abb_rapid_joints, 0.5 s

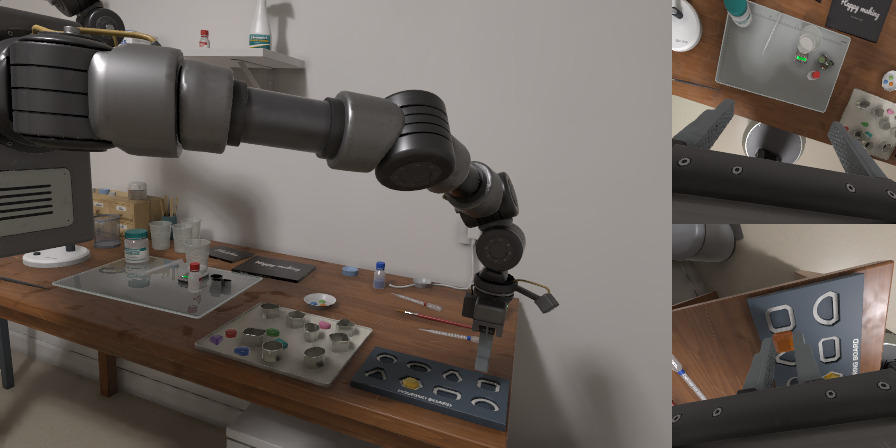R joints 87 45 -126 44 -60 25 -4, 565 -594 818, 0 1 -100, -99 -17 0, 22. L joints 143 27 -111 132 -70 25 -153, 425 201 1161, 25 7 -97, 28 -96 0, 110. Torso joints 734. Base. Camera -191 -743 1209, 83 51 -22, 54 -84 6
T_ROB_R: MoveAbsJ [87.4,45.4,-125.6,44.5,-60.5,25.0,-3.7], vmax, fine, tool0;
T_ROB_R: g_MoveTo 21.8;
T_ROB_L: MoveAbsJ [142.8,27.4,-110.7,131.8,-70.3,24.8,-152.9], vmax, fine, tool0;
T_ROB_L: g_MoveTo 110.0;
Set_torso [733.7];
Set_base [0.0,0.0,0.0];

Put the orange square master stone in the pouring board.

T_ROB_R: MoveAbsJ [84.7,42.2,-128.3,35.8,-58.9,30.2,-6.1], vmax, fine, tool0;
T_ROB_R: g_MoveTo 19.8;
T_ROB_L: MoveAbsJ [142.8,27.4,-110.7,131.6,-70.3,24.8,-153.0], vmax, fine, tool0;
